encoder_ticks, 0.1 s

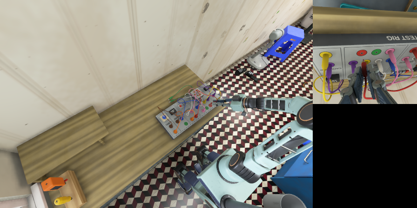R joints 72 16 10 131 63 48 -134, 372 -246 98, 66 25 -71, -36 93 -1, 11. Torso joints 310. Base. Camera 248 396 952, 36 -30 -88, -58 -81 4
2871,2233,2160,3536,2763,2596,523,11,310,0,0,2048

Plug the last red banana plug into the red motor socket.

2872,2233,2160,3539,2766,2595,519,0,310,0,0,2048
